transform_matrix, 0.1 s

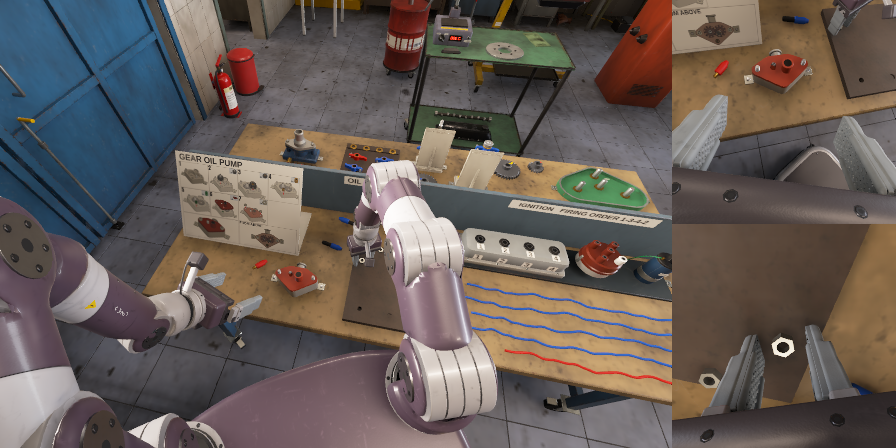R 487 -260 32, 1 0 -100, 3 100 0, 38. L 358 94 283, 45 -51 -73, -75 -66 -1, 94. Base. Camera 14 -23 905, 58 -18 -79, -30 -95 0
right matrix: -0.999 0.032 0.010 0.487 0.032 0.999 -0.005 -0.260 -0.010 -0.004 -1.000 0.032; gripper: 0.038
left matrix: 0.477 -0.753 0.454 0.358 -0.555 -0.658 -0.508 0.094 0.681 -0.009 -0.732 0.283; gripper: 0.094
base: 0.000 0.000 0.000

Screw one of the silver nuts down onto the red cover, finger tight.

right gripper: 0.009
left matrix: 0.477 -0.753 0.454 0.358 -0.555 -0.658 -0.509 0.094 0.682 -0.010 -0.732 0.283
